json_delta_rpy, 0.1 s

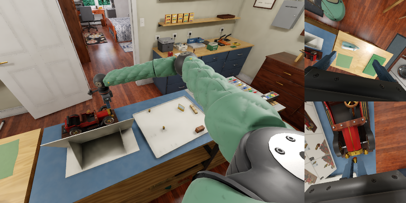R 869 -168 140, 0 0 -100, 99 -12 0, 13. L 469 652 655, 0 0 -100, 0 100 0, 110. Base. Head -34 41. Camera 133 -41 789, 62 -42 -66, -56 -83 1

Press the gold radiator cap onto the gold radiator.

{"right": {"position": {"x": 0.6, "y": 0.0, "z": -1.3}, "grip": 0.00}, "left": {"position": {"x": -0.1, "y": -0.6, "z": 0.2}}}
